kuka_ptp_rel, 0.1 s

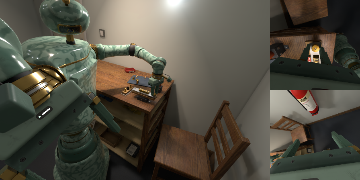R joints -25 75 90 132 150 -139 -68, 327 -454 327, 58 -4 -81, -44 -85 -27, 110. L joints 102 34 -97 92 -120 102 -20, 534 164 89, -1 1 -100, -72 -69 0, 33. Torso joints 281. Base. Camera 390 -574 532, 1 86 -50, 100 3 6

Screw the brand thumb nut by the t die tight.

R: PTP_REL {A1 -0.01, A2 0.02, A3 0.04, A4 0.03, A5 0.03, A6 -0.01, A7 0.05}
L: PTP_REL {A1 -1.08, A2 0.32, A3 1.60, A4 0.33, A5 -1.46, A6 1.13, A7 12.57}
